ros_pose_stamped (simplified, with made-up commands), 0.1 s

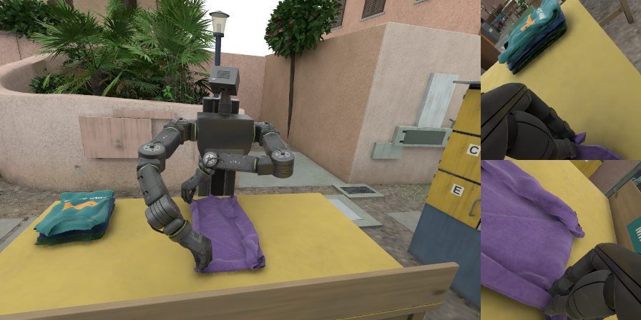R 661 -131 810, 1 2 -100, 17 99 2, 0, tips 12 33 106, 19 44 106, 5 45 106, -11 38 102, -24 40 92. L 295 -164 822, 0 -2 -100, -27 96 -1, 0, tips 13 -32 105, 18 -44 106, 6 -44 107, -11 -40 102, -23 -40 92. Base. Camera 1220 -166 1329, -92 22 -32, 21 98 7
right_pose: {position: {x: 0.6607, y: -0.1306, z: 0.8100}, orientation: {x: 0.084, y: 0.996, z: 0.008, w: 0.004}}
right_gripper: {position: 0.0000}
right_thumb: {thumb_x: 0.0123, thumb_y: 0.0335, thumb_z: 0.1058}
right_index: {index_x: 0.0187, index_y: 0.0445, index_z: 0.1062}
right_middle: {middle_x: 0.0046, middle_y: 0.0449, middle_z: 0.1064}
right_ring: {ring_x: -0.0106, ring_y: 0.0384, ring_z: 0.1024}
right_little: {little_x: -0.0235, little_y: 0.0398, little_z: 0.0920}
left_pose: {position: {x: 0.2947, y: -0.1640, z: 0.8219}, orientation: {x: 0.134, y: -0.991, z: 0.007, w: 0.002}}
left_gripper: {position: 0.0000}
left_thumb: {thumb_x: 0.0131, thumb_y: -0.0316, thumb_z: 0.1055}
left_index: {index_x: 0.0181, index_y: -0.0439, index_z: 0.1060}
left_middle: {middle_x: 0.0060, middle_y: -0.0441, middle_z: 0.1072}
left_ring: {ring_x: -0.0110, ring_y: -0.0397, ring_z: 0.1024}
left_little: {little_x: -0.0230, little_y: -0.0400, little_z: 0.0920}
base: {forward: 0.0000, left: 0.0000, turn_left: 0.000}

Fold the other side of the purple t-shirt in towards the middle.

right_pose: {position: {x: 0.6615, y: -0.1194, z: 0.8199}, orientation: {x: 0.101, y: 0.995, z: 0.008, w: 0.003}}
right_thumb: {thumb_x: 0.0178, thumb_y: 0.0743, thumb_z: 0.0820}
right_index: {index_x: 0.0158, index_y: 0.0217, index_z: 0.0944}
right_middle: {middle_x: 0.0042, middle_y: 0.0318, middle_z: 0.0990}
right_ring: {ring_x: -0.0105, ring_y: 0.0383, ring_z: 0.1024}
right_little: {little_x: -0.0235, little_y: 0.0397, little_z: 0.0920}
left_pose: {position: {x: 0.2949, y: -0.1387, z: 0.8390}, orientation: {x: 0.134, y: -0.991, z: 0.006, w: 0.003}}
left_thumb: {thumb_x: 0.0166, thumb_y: -0.0645, thumb_z: 0.0886}
left_index: {index_x: 0.0155, index_y: -0.0257, index_z: 0.0979}
left_middle: {middle_x: 0.0045, middle_y: -0.0320, middle_z: 0.1008}
left_ring: {ring_x: -0.0106, ring_y: -0.0385, ring_z: 0.1019}
left_little: {little_x: -0.0236, little_y: -0.0402, little_z: 0.0919}
base: {forward: -0.0001, left: -0.0002, turn_left: 0.000}
